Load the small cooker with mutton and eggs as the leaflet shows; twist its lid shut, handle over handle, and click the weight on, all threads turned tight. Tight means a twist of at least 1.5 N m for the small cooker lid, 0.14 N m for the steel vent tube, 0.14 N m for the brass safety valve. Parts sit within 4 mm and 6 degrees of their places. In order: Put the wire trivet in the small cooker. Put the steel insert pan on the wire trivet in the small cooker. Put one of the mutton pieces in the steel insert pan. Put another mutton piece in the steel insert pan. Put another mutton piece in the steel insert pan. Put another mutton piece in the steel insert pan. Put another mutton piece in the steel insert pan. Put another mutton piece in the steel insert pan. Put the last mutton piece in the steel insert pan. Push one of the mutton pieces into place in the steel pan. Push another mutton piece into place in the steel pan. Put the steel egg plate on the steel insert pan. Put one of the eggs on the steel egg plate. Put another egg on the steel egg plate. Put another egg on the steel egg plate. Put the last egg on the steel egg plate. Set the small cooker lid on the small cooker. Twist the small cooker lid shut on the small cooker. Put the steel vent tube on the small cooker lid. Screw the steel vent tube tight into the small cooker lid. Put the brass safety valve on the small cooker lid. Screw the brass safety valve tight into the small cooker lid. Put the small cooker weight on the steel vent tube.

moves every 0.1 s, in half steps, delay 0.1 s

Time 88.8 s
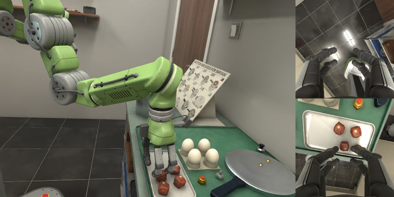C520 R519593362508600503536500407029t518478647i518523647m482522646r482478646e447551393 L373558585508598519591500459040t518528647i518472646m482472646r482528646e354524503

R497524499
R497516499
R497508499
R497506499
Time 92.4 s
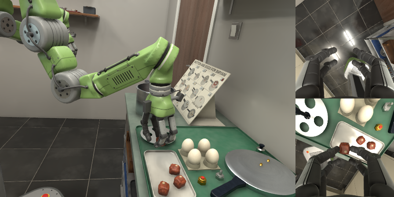C520 R518580383507600505563500422024t518481647i518521646m482518646r482481646e446550399 L373558585508598519591500459040t518528647i518472646m482472646r482528646e354524503

R496470606502456499500
R495464622502450499500
R495462626504450498500
R497462625504450498500
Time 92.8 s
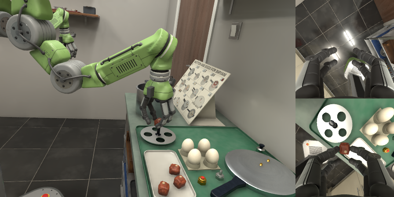C520 R517574407505600508585500447024t518481647i518521646m482518646r482481646e444543405 L373558585508598519591500459040t518528647i518472646m482472646r482528646e354524503

R497464625504450498500
R496464623504450498500
R496464623504450500500
R497466625504448500500
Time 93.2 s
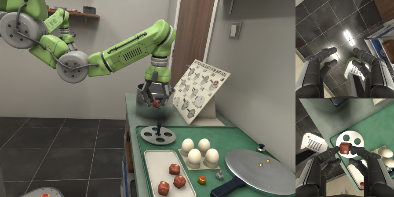C520 R517567432502599511598500479024t518481647i518521646m482518646r482481646e446536412 L373558585508598519591500459040t518528647i518472646m482472646r482528646e354524503

R497468625504448500500
R498474627504450500500
R498480627504450500500
R497488630504448500500
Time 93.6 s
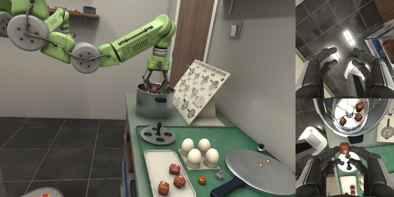C520 R516562459498599512599501515024t518481647i518521646m482518646r482481646e453530421 L373558585508598519591500459040t518528647i518472646m482472646r482528646e354524503

R497492630504448500500
R497496630504450500500
R497500625504452498500
R498522602504460498500
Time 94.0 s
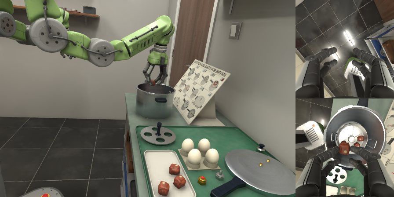C520 R515561485492599512587501549024t518481647i518521646m482518646r482481646e461526435 L373558586508598519591500459040t518528647i518472646m482472646r482528646e354524503

R499546572502470499500
R500572538503484501500
R502582513
R501576497
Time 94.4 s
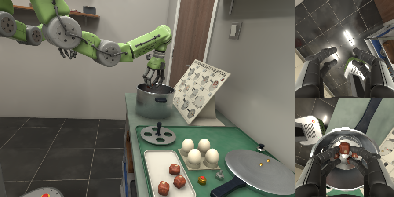C520 R515574496490599511579501561024t518481647i518521646m482518646r482481646e463530441 L372558586508598519591500459040t518528647i518472646m482472646r482528646e354524502

R501558493
R502532495
R501512497
hold
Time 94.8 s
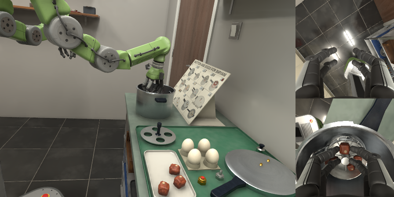C520 R515582495490599512579501561024t518481647i518521646m482518646r482481646e462534440 L372558585508598519591500459040t518528647i518472646m482472646r482528646e354524503

hold
hold
hold
R500498496
R502498495
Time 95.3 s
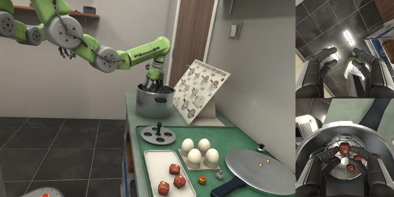C520 R515582495491599512579500561024t518481647i518521646m482518646r482481646e462534440 L372558586508598519591500459040t518528647i518472646m482472646r482528646e354524503

hold
hold
hold
R499510498
R500522500
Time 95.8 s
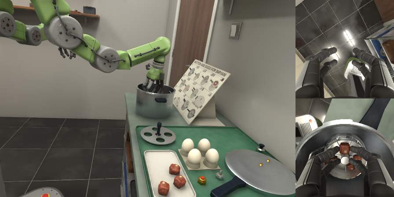C520 R516583495491599512579500561024t518481647i518521646m482518646r482481646e462534440 L372558586508598519591500459040t518528647i518472646m482472646r482528646e354524503

R499532498
R499534498
R498532496
R498526496
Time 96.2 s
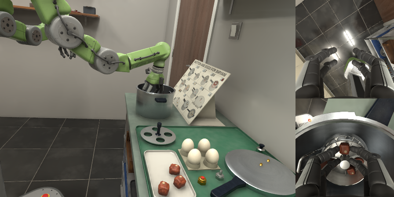C520 R516590495490599512579501561024t518481647i518521646m482519646r482481646e462536440 L372558586508598519591500459040t518528647i518472646m482472646r482528646e354524503

R498518496501500497500
R497512495t500501500i500498500
Ri500499500
Rt500499500i500501500m500500499r500499500
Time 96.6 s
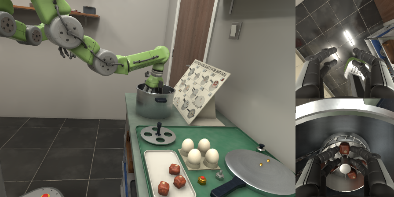C520 R515593495492599512579500561025t518480647i518521647m482520646r482481646e461537439 L372558586508598519591500459040t518528647i518472646m482472646r482528646e354524503

Rm500501500
hold
Ri500501500
hold
R499494498
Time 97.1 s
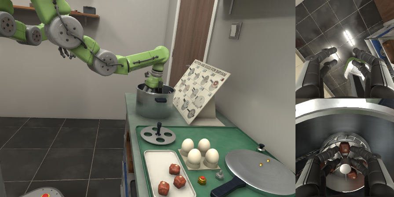C520 R515593495492599512579500561026t518480647i518521647m482521646r482480646e461537439 L372558586508598519591500459040t518528647i518472646m482472646r482528646e354524503

R499474498
R499448498
R501422497i500499500
R500408496t500498500i500501500m500501500r500498500
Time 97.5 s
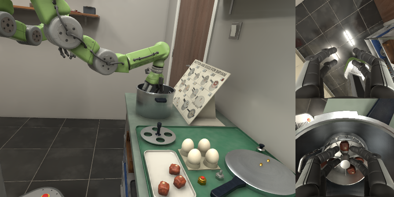C520 R516584495492599512579499561026t518480647i518521647m482521647r482480646e461535439 L373558586508598519591500459040t518528647i518472646m482472646r482528646e354524503

R499404489
R499410476499502503500
R503434440498508501500m500501500
R506464402498516501500
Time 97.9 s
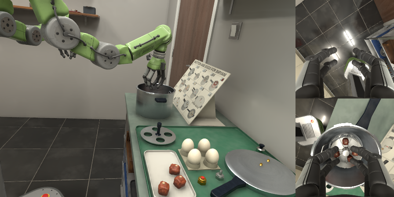C520 R516567490492599512581499559029t518478647i518522647m482522647r482478646e462530438 L372558586508598519591500459040t518528647i518472646m482472646r482528646e354524503

R506486376498520501500
R506496367498520501500
R505502365496518500500
R506508367496520500500
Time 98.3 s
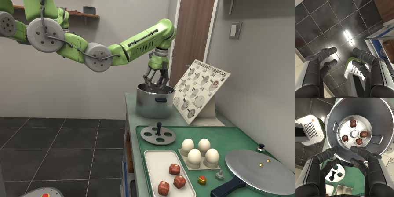C520 R517565464494599513588499548029t518478647i518522647m482522647r482478646e456531424 L372558585508598519591500459040t518528647i518472646m482472646r482528646e354524503

R506512367496520500500
R507518366496520500500
R506522367496520502500
R506526367498520501500
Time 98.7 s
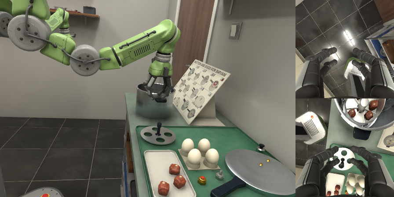C520 R518568438496599512594500535029t518478647i518522647m482522647r482478646e451533414 L372558586508598519591500459040t518528647i518472646m482472646r482528646e354524503

R507528368497520499500
R507530368496520500500
R505530369496520500500
R505528369496518500500
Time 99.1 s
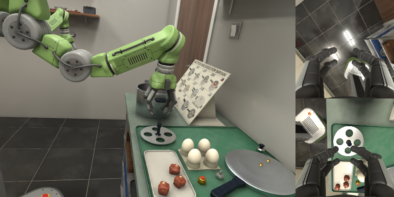C520 R520574412498599511598500521029t518478647i518522647m482522647r482478646e449537406 L373558585508598519591500459040t518528647i518472646m482472646r482528646e354524503

R506528371496518500500
R506528371497520499500
R505528369497520499500
R505528369496520500500
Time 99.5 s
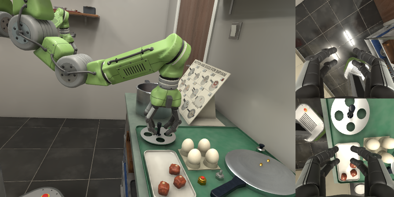C520 R521579386499599511600500508029t518478647i518522647m482522647r482478646e450539398 L373558585508598519591500459040t518528647i518472646m482472646r482528646e354524503

R505528369496520500500
R505528374496520500500
R504524381497518499500
R504522394497516499500
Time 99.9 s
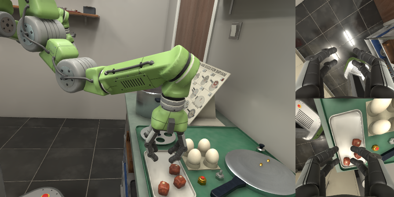C520 R522585360500600509600501494029t518478647i518522647m482522647r482478646e455539389 L373558585508598519591500459040t518528647i518472646m482472646r482528646e354524503

R503516418497512499500
R501510441497510499500
R500504469
hold
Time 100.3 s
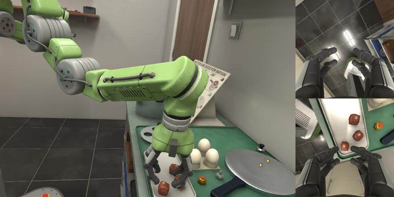C520 R523588347501600509599501487029t518478647i518522647m482522647r482478646e459538383 L373558585508598519591500459040t518528647i518472646m482472646r482528646e354524503

hold
hold
hold
hold
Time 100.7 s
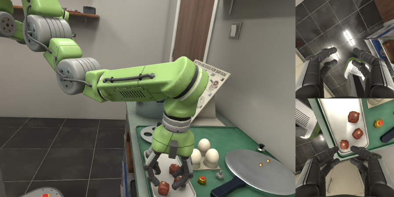C520 R523588347501600508599500487029t518478647i518522647m482522647r482478646e458538383 L373558585508598519591500459040t518528647i518472646m482472646r482528646e354524503

R496500502
hold
hold
hold
R497514499
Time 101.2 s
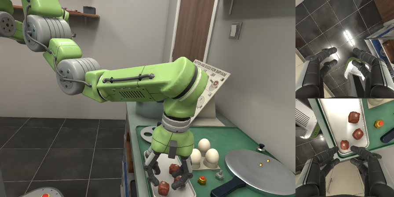C520 R523588347501600508599500487029t518478647i518522647m482522647r482478646e458538383 L373558585508598519591500459040t518528647i518472646m482472646r482528646e354524503

R497530499
R497538499
R498534501499498498500
R498524501
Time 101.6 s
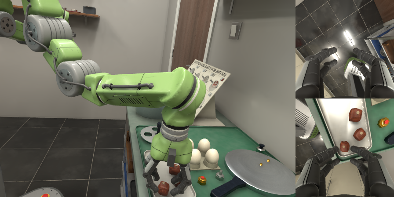C520 R523595347501600508599500488029t518478647i518522647m482522647r482478646e458540383 L373558585508598519591500459040t518528647i518472646m482472646r482528646e354524503

R498514501
R497508499
R497506499
R497506499
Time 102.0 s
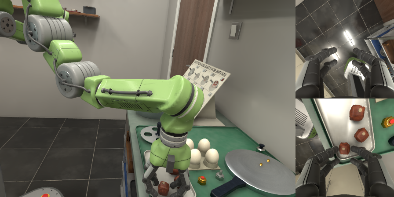C520 R523598347501600508599500488029t518478647i518522647m482522647r482478646e457541384 L373558585508598519591500459040t518528647i518472646m482472646r482528646e354524503

R497506499
hold
Rr500499501
hold
Rt500505500i500495500m500495500r500504501
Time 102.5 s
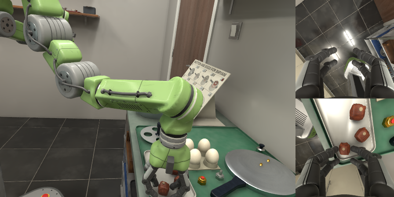C520 R523598347501600507599500488029t518478647i518522647m482522647r482478646e457541384 L373558585508598519591500459040t518528647i518472646m482472646r482528646e354524503

hold
Rt500505500i500495500m500495500r500504500
Rt500502499i500497499m500499499r500502499
hold
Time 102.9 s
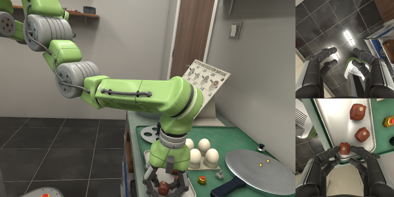C520 R523598347501600507599500488023t518481647i518520647m482517646r482481646e457541384 L372558585508598519591500459040t518528647i518472646m482472646r482528646e354524503

Rr500499500
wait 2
R497500499
hold
R497498499
R497496499
hold
R497492499
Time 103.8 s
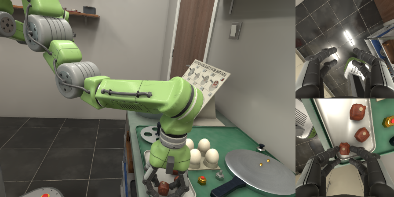C520 R523598347501600508599500488024t518480647i518520647m482518646r482480646e457541384 L373558585508598519591500459040t518528647i518472646m482472646r482528646e354524503

R497486499
R498478501
R499464503500496500500
R498448510500490500500
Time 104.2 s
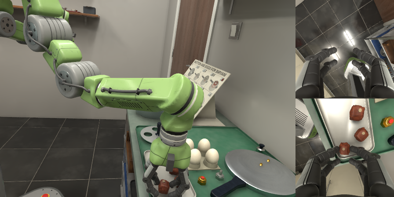C520 R523595348501600508599500488024t518480647i518520647m482518646r482480646e457540384 L373558585508598519591500459040t518528647i518472646m482472646r482528646e354524503

R494444541503476501500
R491448579503464501500
R490456611503460501500
R489460627503462501500
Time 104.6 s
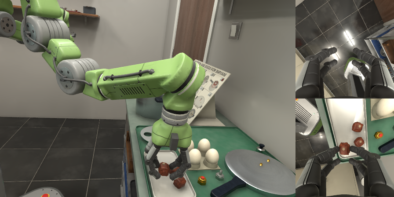C520 R522584358500600508600500507024t518480647i518520647m482518646r482480646e455539389 L373557585508598519591501459040t518528647i518472646m482472646r482528646e354524503

R488466634503460501500
R488466634503458501500
R487468633504456503500
R487468633504456503500
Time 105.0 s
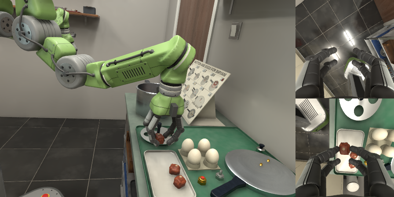C520 R520577385497600508594500534024t518480647i518520647m482518646r482480646e450537400 L373558585508598519591500459040t518528647i518472646m482472646r482528646e354524503

R488468634504454503500
R488466634504454503500
R488466634504456503500
R488468634503456501500
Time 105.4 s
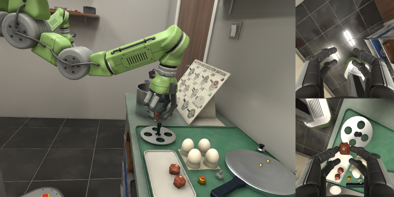C520 R518571412493599508579500562024t518480647i518520647m482518646r482480646e449531408 L373558585508598519591500459040t518528647i518472646m482472646r482528646e354524503

R488468634503456501500
R488468634504456503500
R490470633504456503500
R488476634504454503500
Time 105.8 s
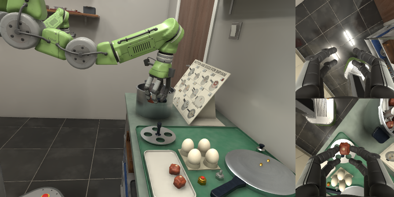C520 R516564439490599506556501583024t518480647i518520647m482518646r482480646e452524417 L373558585508598519591500459040t518528647i518472646m482472646r482528646e354524503

R488482634504454503500
R489488636503456501500
R490492638503456501500
R488500634503458501500
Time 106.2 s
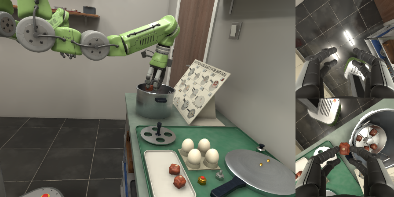C520 R514561467487599503528501596024t518480647i518520647m482518646r482480646e459519430 L373558585508598519591500459040t518528647i518472646m482472646r482528646e354524503

R490520616503462501500
R491546588503470501500
R496572549503484501500
R498586517
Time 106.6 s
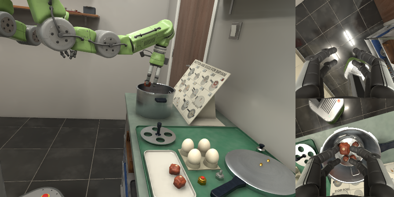C520 R513567489485599500503501600024t518480647i518520647m482518646r482480646e464522441 L372558586508598519591500459040t518528647i518472646m482472646r482528646e354524503

R499580498
R500560496
R500534496
hold
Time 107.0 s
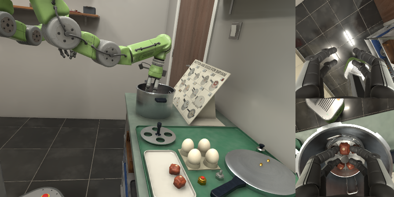C520 R513582490484599500503500600024t518480647i518520647m482518646r482480646e463530441 L372558585508598519591500459040t518528647i518472646m482472646r482528646e354524502

hold
hold
R499498498
hold
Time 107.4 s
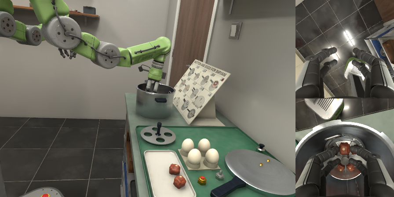C520 R513583490485599501503500600024t518480647i518520647m482518646r482480646e463530441 L372558586508598519591500459040t518528647i518472646m482472646r482528646e354524503

hold
R500498496
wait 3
R500510500
R500520500499498498500
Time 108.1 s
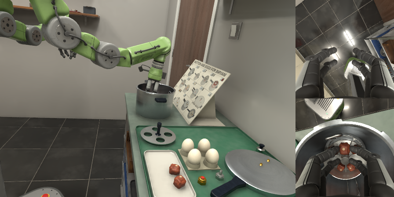C520 R513583490485599501503500600024t518480647i518520647m482518646r482480646e463530441 L372558586508598519591500459040t518528647i518472646m482472646r482528646e354524503

R500530500
R499534498
R498532496
R500526496r500502499
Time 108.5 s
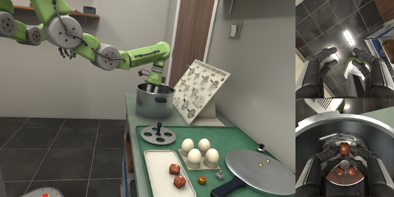C520 R513590490485599500502501600024t518480647i518520647m482519646r482480646e462532441 L372558586508598519591500459040t518528647i518472646m482472646r482528646e354524503

R500518496
R500512496t500501500i500498499m500499500r500501500
Ri500499500m500499500r500500501
R501500497t500499500i500501500m500500499r500499501
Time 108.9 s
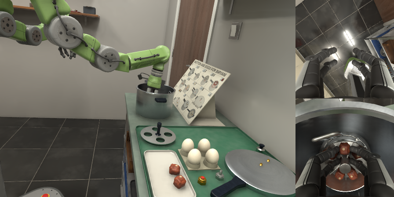C520 R513593489486599500502500600024t518480647i518520647m482520646r482480646e462533440 L372558586508598519591500459040t518528647i518472646m482472646r482528646e354524503

Rm500501500r500498500
hold
Rr500499500
Rm500499500r500501500
R498494496r500501500
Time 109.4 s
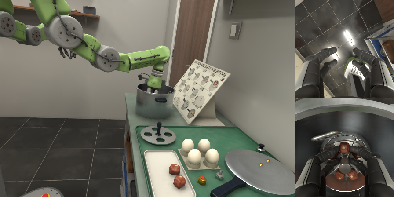C520 R513593489486599500502500600026t518479647i518521647m482521646r482479646e462533440 L372558586508598519591500459040t518528647i518472646m482472646r482528646e354524503

R498474496
R499448498
R501422497
R498410496t500499500i500502500m500500499r500499500
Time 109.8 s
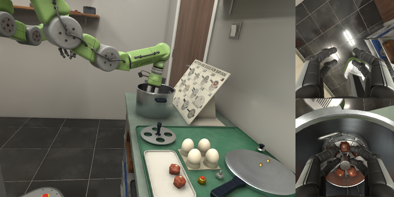C520 R513586489486599500502500600026t518479647i518521647m482520646r482480646e462531440 L373558586508598519591500459040t518528647i518472646m482472646r482528646e354524503

R500404491t500498500m500501500r500498500
R502410481499498503500m500502501
R505434466499480503500
R507462452498460501500
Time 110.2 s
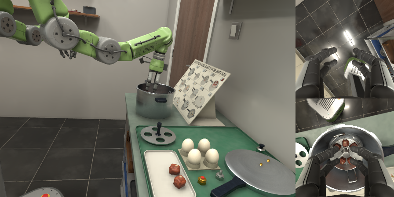C520 R514568487486599500501500600029t518478647i518523647m482521646r482478646e463522440 L372558586508598519591500459040t518528647i518472646m482472646r482528646e354524503

R507486436500448500500m500501500
R507494427500444500500
R509500421498444501500
R509498421498444501500
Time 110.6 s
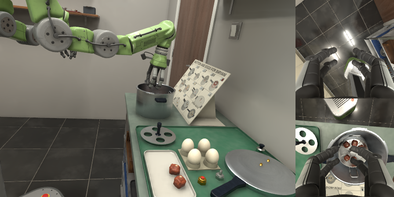C520 R515565474487599495465500594029t518477647i518523647m482522647r482478646e461518433 L373558586508598519591500459040t518528647i518472646m482472646r482528646e354524503

R511502420498444501500
R509504421500444500500
R510506423500442500500
R510508423498442501500
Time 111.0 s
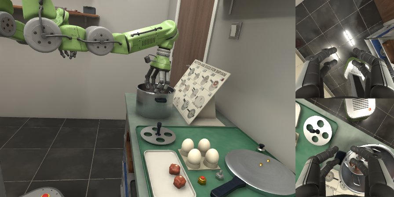C520 R517566458489599491432499573029t518477647i518523647m482523646r482478646e457516426 L373558585508598519591500459040t518528647i518472646m482472646r482528646e354524503

R510510423497444499500
R507512422499444498500
R507516422500444500500
R508518424498444501500
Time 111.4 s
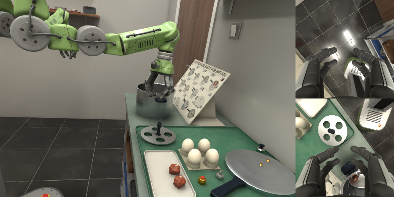C520 R520568442494599487408500540029t518477647i518523647m482523646r482478646e452517419 L373558585508598519591500459040t518528647i518472646m482472646r482528646e354524503

R509520426497444499500e480518474 Le501498502
R508520424499444498500e477524473
R508520424500444500500
R508520424500444500500
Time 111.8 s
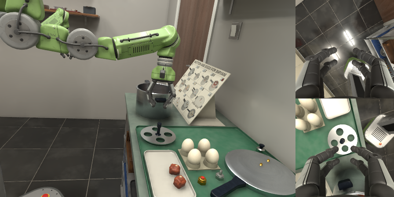C520 R522572427500599486400500502029t518477647i518523647m482523646r482478646e448521414 L373558585508598519591500459040t518528647i518472646m482472646r482528646e354524503

R508520424499444498500
R508522424499444498500
R508520424497444499500
R507520422498444501500
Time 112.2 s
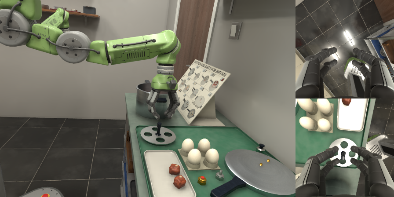C520 R524577412506599487407500463029t518477647i518523647m482523646r482478646e444522409 L372558585508598519591500459040t518528647i518472646m482472646r482528646e354524503

R507520422500444500500
R508522424500444500500
R508522424499444498500
R508522424499444498500
